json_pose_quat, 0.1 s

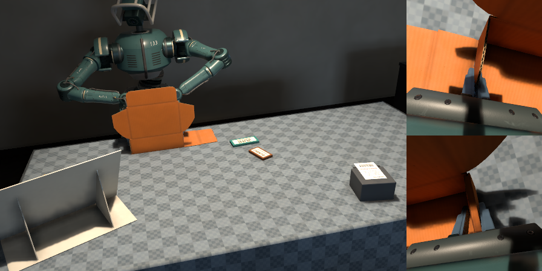R 499 -115 36, 50 -1 -87, -2 -100 0, 21. L 482 120 19, 38 0 -93, -1 -100 0, 3. Base. Camera 2188 -45 853, -89 14 -44, 19 98 -6
{"right": {"position": [0.499, -0.115, 0.036], "rotation": [0.002, 0.966, -0.012, 0.257], "gripper": 0.021}, "left": {"position": [0.482, 0.120, 0.019], "rotation": [0.000, 0.981, -0.003, 0.192], "gripper": 0.003}, "base": [0.000, 0.000, 0.000]}

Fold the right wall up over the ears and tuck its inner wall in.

{"right": {"position": [0.499, -0.123, 0.036], "rotation": [0.000, 0.967, -0.011, 0.253], "gripper": 0.007}, "left": {"position": [0.482, 0.120, 0.009], "rotation": [0.004, 0.981, -0.008, 0.195], "gripper": 0.000}}
